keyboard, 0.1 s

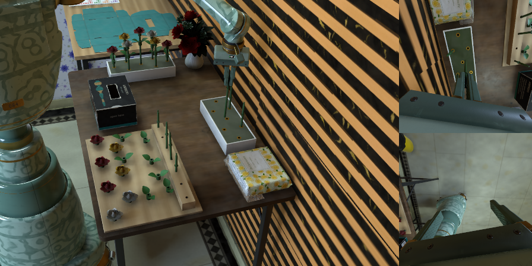R -632 758 746, 0 100 0, -83 0 -55, 110. L 128 825 1314, -2 100 0, -100 -2 4, 6. Base. Camera 1040, 2 62 78, 100 -4 0

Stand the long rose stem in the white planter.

L> d2 x6
